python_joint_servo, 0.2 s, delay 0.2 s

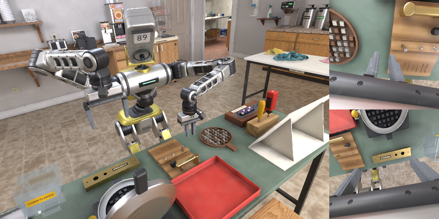R joints -19 132 37 100 -49 93 -148, 384 -295 335, 0 0 -100, 0 -100 0, 110. L joints 101 29 -104 116 93 -78 77, 364 72 102, 2 0 -100, -16 -99 -1, 22. Torso joints 310. Base. Camera 994 -418 671, -77 43 -47, 52 85 -8
right.servo_j([-0.328, 2.310, 0.646, 1.746, -0.855, 1.621, -2.584])
right.gripper.move(0.110)
left.servo_j([1.763, 0.508, -1.822, 2.026, 1.630, -1.360, 1.335])
left.gripper.move(0.022)
torso.move(0.310)
base.move(0.000, 0.000, 0.000)

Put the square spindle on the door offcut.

right.servo_j([-0.327, 2.310, 0.646, 1.743, -0.853, 1.623, -2.585])
left.servo_j([1.713, 0.314, -1.832, 1.865, 1.639, -1.326, 1.528])
torso.move(0.309)
